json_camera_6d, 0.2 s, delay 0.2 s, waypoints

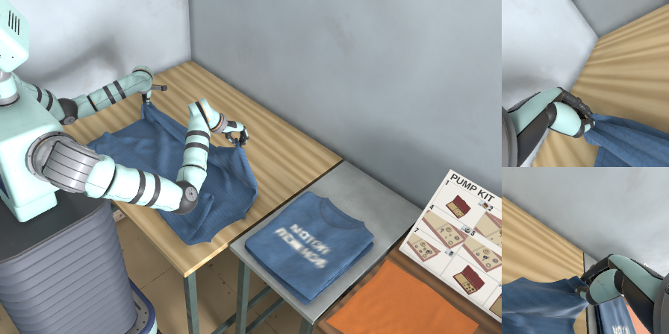R -46 -80 1517, 9 68 72, 94 -30 16, 1, tips 15 35 103, 17 49 105, 3 47 105. L -415 -259 1817, -6 72 69, 27 68 -68, 0, tips 15 -36 102, 18 -48 105, 3 -46 104. Base. Camera 1174, 5 -72 -69
{"right": {"position": [-0.046, -0.080, 1.517], "rotation": [-0.324, -0.667, 0.670, 0.942, -0.295, 0.161], "gripper": 0.001, "thumb": [0.015, 0.035, 0.103], "index": [0.017, 0.049, 0.105], "middle": [0.003, 0.047, 0.105]}, "left": {"position": [-0.415, -0.259, 1.817], "rotation": [0.960, -0.151, 0.235, 0.273, 0.679, -0.681], "gripper": 0.000, "thumb": [0.015, -0.036, 0.102], "index": [0.018, -0.048, 0.105], "middle": [0.003, -0.046, 0.104]}, "base": [0.000, 0.000, 0.000]}

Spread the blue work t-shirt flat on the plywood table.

{"right": {"position": [-0.062, -0.067, 1.508], "rotation": [-0.330, -0.666, 0.669, 0.940, -0.295, 0.171], "gripper": 0.000, "thumb": [0.015, 0.049, 0.096], "index": [0.017, 0.037, 0.100], "middle": [0.004, 0.043, 0.102]}, "left": {"position": [-0.422, -0.254, 1.813], "rotation": [0.956, -0.164, 0.243, 0.288, 0.677, -0.677], "gripper": 0.000, "thumb": [0.015, -0.049, 0.096], "index": [0.017, -0.036, 0.100], "middle": [0.003, -0.043, 0.102]}, "base": [0.001, 0.000, 0.000]}
